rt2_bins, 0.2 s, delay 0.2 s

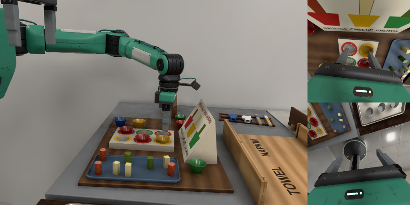R 443 -171 366, 0 0 -100, 0 -100 0, 110. L 687 190 83, 0 -1 -100, 2 -100 1, 61. Base. Camera 786 -683 386, -16 95 -25, 98 18 4

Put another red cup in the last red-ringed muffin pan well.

0 128 128 128 128 128 128 0 135 156 128 127 127 102 114 128 128 128
